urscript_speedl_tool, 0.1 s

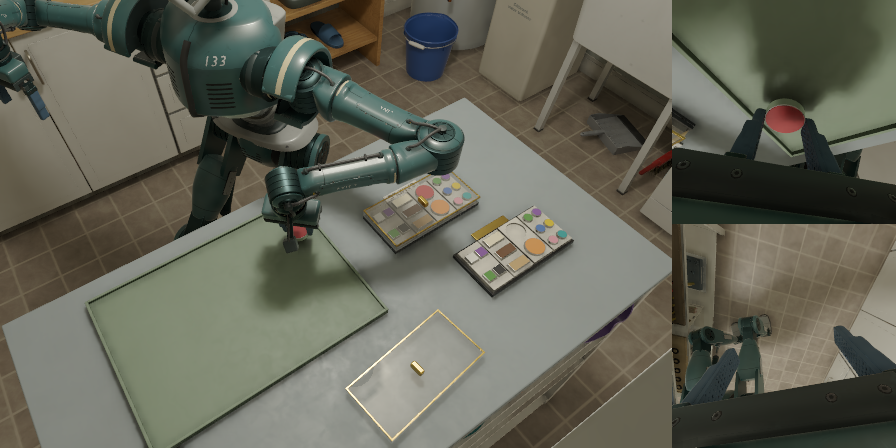R -710 789 943, 0 100 0, -88 0 47, 110. L -82 911 686, 6 96 29, -98 0 18, 43. Base. Camera 958, 0 79 61, 100 0 0

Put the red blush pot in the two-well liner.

speedl(in_tool([0.000, 0.000, 0.000, 0.00, 0.00, 0.00]), a=5) # right
rq_move(0) # right
speedl(in_tool([-0.053, -0.169, -0.039, 0.00, 0.00, 0.00]), a=5) # left
rq_move(175) # left
set_base([0.000, 0.000, 0.00])
